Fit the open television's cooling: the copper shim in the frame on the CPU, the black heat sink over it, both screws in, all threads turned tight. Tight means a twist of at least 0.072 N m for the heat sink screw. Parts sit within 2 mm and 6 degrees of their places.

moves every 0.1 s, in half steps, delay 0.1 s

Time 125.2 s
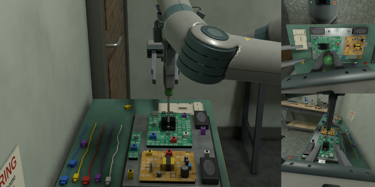C522 R516619567495547412400500506061e572631676 L517609535500600500498500400033e532560453

L501502496498654500500
L501500496498652500500
L501500496498652500500
L499500496500652500500
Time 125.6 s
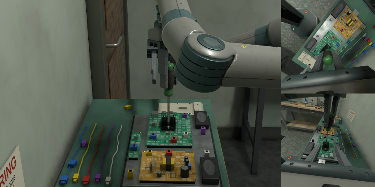C522 R516619567495547412400500506061e572631676 L517609535500600500423500436033e531565454

L499500496500652500500e492530508
L499500498498652500500
L499500498498652501500
L499500498498652501500
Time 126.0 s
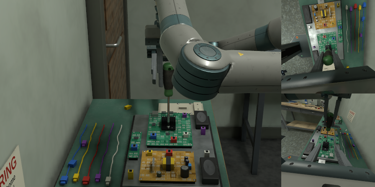C522 R516619567495547412400500506061e572631676 L517609534501600501401500515033e530569455

L499500498500654502500e496520509
L499500498500654502500
L500500500500652502500e499506506
L500500500500648502500e500496502
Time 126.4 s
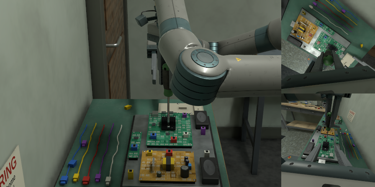C522 R516619567495547412400500506061e572631676 L517609534501600500446500584033e529573456

L500500502500644502500
L500500500500644502500
L502502500500646502500e496514507
L502502500500646502500e499504504
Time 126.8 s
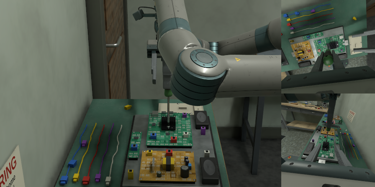C522 R516619567495547412400500506061e572631676 L517609535501600500524500597033e529573457

L501502502500644502500e502488499
L502502500500620502500
L502502500500576500500
hold
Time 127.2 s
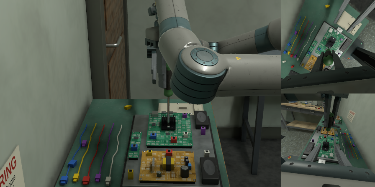C522 R516619567495547412400500506061e572631676 L517609535500600500583500555033e529572457

hold
hold
hold
L502496500e501494496
L502492500501492502500e506472493
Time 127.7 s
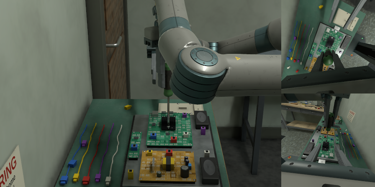C522 R516619567495547412400500506061e572631676 L517609535500600500588500547033e529572457

L500490498501454502500e519426480
L500490498501408502500e524412477
L501492496501372502500e524424479
L501496496501354502500e517446488
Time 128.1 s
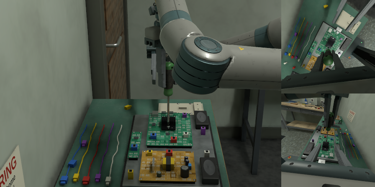C522 R516619567495547412400500506061e572631676 L516609535500600500577500563033e531564455

L501498496502350500500
L501498496502348500500
L503498497500348500500e511468497
L503496497500348500500
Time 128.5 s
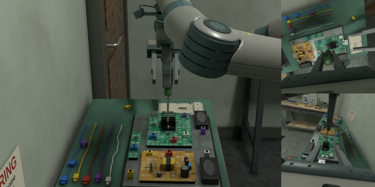C522 R516619567495547412400500506061e572631676 L516609535500600500507500600033e534556453

L505496497500348500500
L505498497500348500500e511470498
L505498497500348500500
L505498497500348500500e515462499
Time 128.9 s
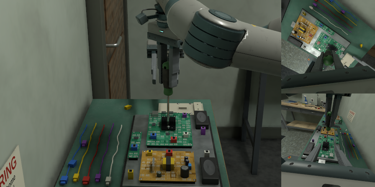C522 R516619567495547412400500506061e572631676 L517608534500600500430500571033e536551452

L505498497500346500500
L504496499500344502500
L504496501500342502500e515460506
L504498501500342500500
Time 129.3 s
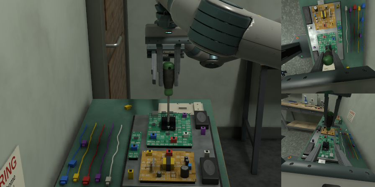C522 R516619567495547412400500506061e572631676 L517609534500600500400500494033e538545452

L504498501502340500500e519456509
L504498501502340500500
L504498501500340500500
L503498503500340500500e519454515
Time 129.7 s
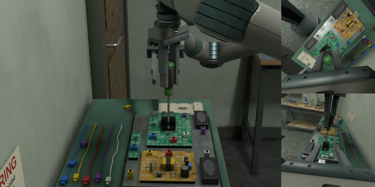C522 R516619567495547412400500506061e572631676 L517609534500600500441500419033e541538453

L501496502500340500500
L501496502500340502500
L502500500500362502500e521458517
L502504500500408502500
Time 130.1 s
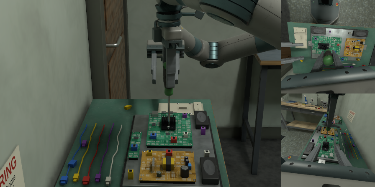C522 R516619567495547412400500506061e572631676 L517609535500600500526500403033e544530455

L502508499
hold
hold
hold
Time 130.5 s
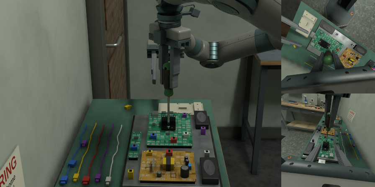C522 R516619567495547412400500506061e572631676 L517609535499600500561500421033e546526457

hold
L500502498500550498500
L501502496500600498500e478538489
L501502496500640498500
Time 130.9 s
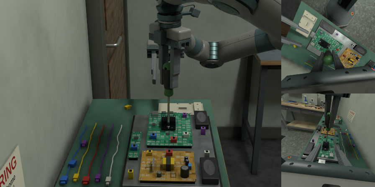C522 R516619567495547412400500506061e572631676 L517609535499600500558500419033e546527456

L501502494500654498500
L501502494500660500500e474554488
L501502494500662500500
L501502494500662500500
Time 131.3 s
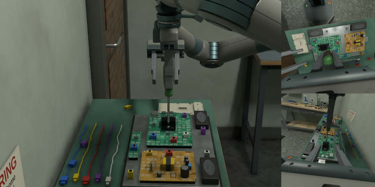C522 R516619567495547412400500506061e572631676 L517609535500600500483500401033e542534454

L501502496498662500500e477552494
L499502496498662500500
L499502496498662500500e480546499
L499502496500660500500
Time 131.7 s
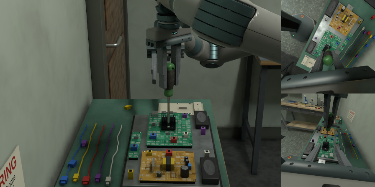C522 R516619567495547412400500506061e572631676 L517609535500600500413500451033e539542452

L499502496500658500500e484540500
L499502498500656500500
L499502498500654502500
L498502500498654501500e484538506
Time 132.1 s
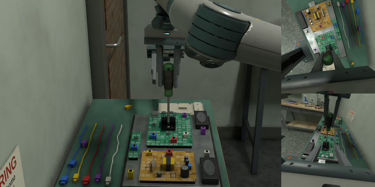C522 R516619567495547412400500506061e572631676 L517609534500600501406500535033e537548452

L498502500500654502500
L498502500500656502500
L498502500500656502500e486536507
L500502500500654502500
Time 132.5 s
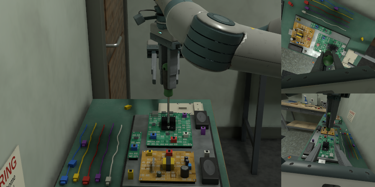C522 R516619567495547412400500506061e572631676 L517610535500600500464500593033e534554452

L500502500500654502500
L500502500500654502500e490530508
L500502500500656500500
L500500500500634500500
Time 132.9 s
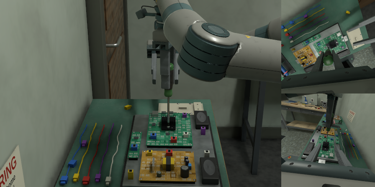C522 R516619567495547412400500506061e572631676 L517610535500600500546500589033e532559454

L502496499500590502500
L502492499500524502500e504482499
L500492498500452502500e514454493
L500492498500396502500e516448492
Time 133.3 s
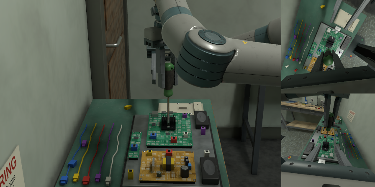C522 R516619567495547412400500506061e572631676 L517610535501600500586499550033e532562454

L501494496500366502500e514458493
L501496496501352502500
L501498496502346500500e512470495
L501498496500344500500
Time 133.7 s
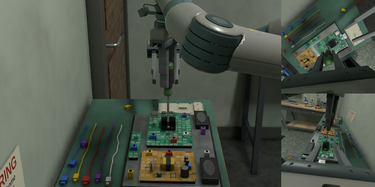C522 R516619567495547412400500506061e572631676 L516609535500600500540500592033e534554453

L503498495500342500500e515462499
L503498497500344502500
L505498497500350502500
L505498497500356502500
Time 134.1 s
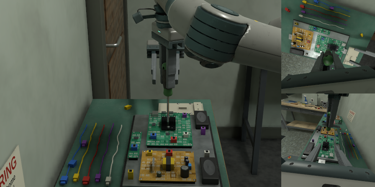C522 R516619567495547412400500506061e572631676 L516609534500600500455500589033e537548452

L505498497500356500500
L505498497500350500500
L504496499500344500500
L504496499500342500500e515462506
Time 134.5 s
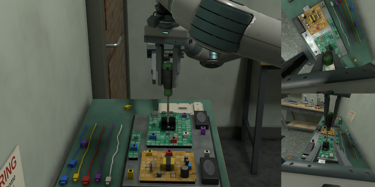C522 R516619567495547412400500506061e572631676 L517609534500600500404500529033e539543452

L504498499500340500500
L504498501500340500500e520452511
L504498501500340502500
L504498501500340502500
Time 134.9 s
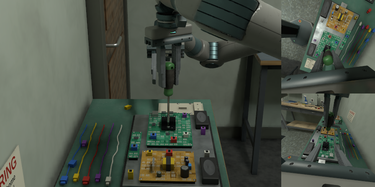C522 R516619567495547412400500506061e572631676 L517609534500600500417500444033e541537453

L503498503500340502500e522452518
L504498501502340500500
L502496500500340500500e525448523
L502496500500344500500
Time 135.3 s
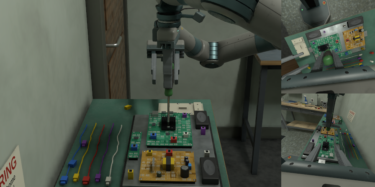C522 R516619567495547412400500506061e572631676 L517609535500600500491500400033e545529455

L500502502500380502500
L500506500500428502500
L502508500
hold
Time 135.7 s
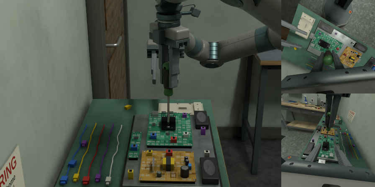C522 R516619567495547412400500506061e572631676 L517609535500600500558500419033e548522458

hold
hold
hold
L503502497500550500500e489518495
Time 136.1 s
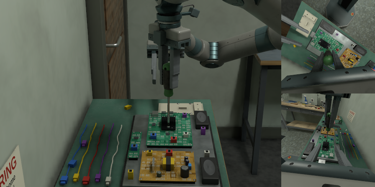C522 R516619567495547412400500506061e572631676 L517610535500600500562500422033e549522458

L503502497500600500500
L503502495500640500500e472550481
L501502494500654500500
L501502494500660500500e472556481
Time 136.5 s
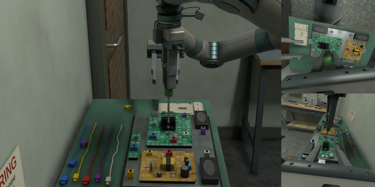C522 R516619567495547412400500506061e572631676 L517610535500600500516500401033e547526457

L501502494498662500500
L499502494498662500500e474554490
L499502496498662500500
L499502496498662500500e475552492
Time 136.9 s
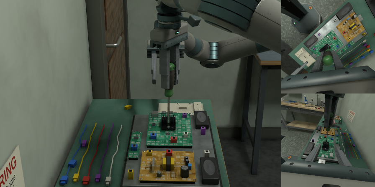C522 R516619567495547412400500506061e572631676 L517610535500600500434500425033e543534453

L499502496498662500500
L499502496500662500500e478548497
L497502495500662500500
L497502497500660500500e482544500
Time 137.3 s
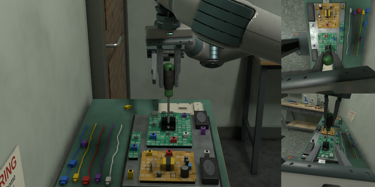C522 R516619567495547412400500506061e572631676 L517610534500600500400500504033e539542452

L499502498498658500500
L499502498500656502500e485538504
L500502498500656502500
L500502498500656502500
